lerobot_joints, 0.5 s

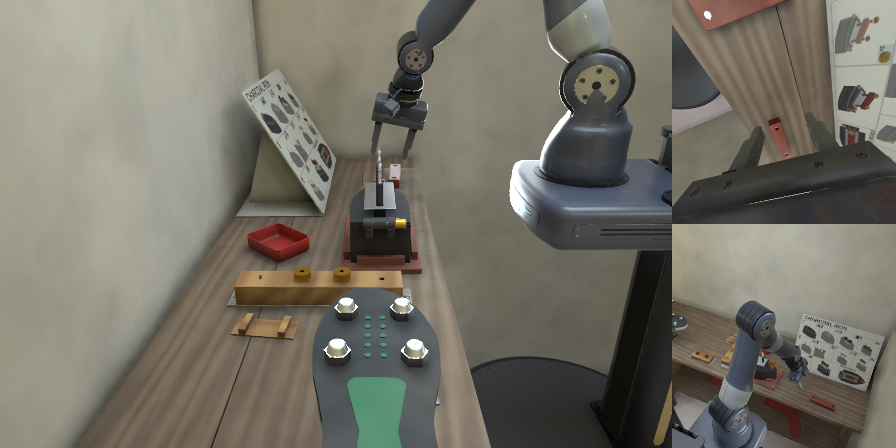R joints 20 29 114 -24 22 -86, 413 -167 112, 21 -24 -95, 98 -2 22, 60. Torso joints 521. Base. Camera 452 925 412, 7 -91 -40, -100 -7 -4
{"j1.pos": 20.2, "j2.pos": 28.9, "j3.pos": 114.2, "j4.pos": -24.5, "j5.pos": 22.5, "j6.pos": -85.8, "grip.pos": 55, "t1.pos": 521.2, "forward.pos": 0.0, "left.pos": 0.0, "turn_left.pos": 0.0}

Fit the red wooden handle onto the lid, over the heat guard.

{"j1.pos": 26.2, "j2.pos": 38.8, "j3.pos": 105.2, "j4.pos": -41.4, "j5.pos": 31.8, "j6.pos": -77.6, "grip.pos": 52, "t1.pos": 521.2, "forward.pos": 0.0, "left.pos": 0.0, "turn_left.pos": 0.0}
